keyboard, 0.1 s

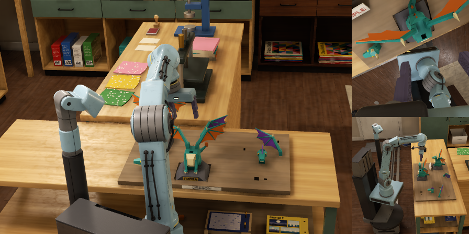R -36 839 1609, 16 99 -3, 92 -16 -35, 64. Base. Camera 1073, -2 47 88, 100 4 0

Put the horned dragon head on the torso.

> a14 s2 k2 q10 l1
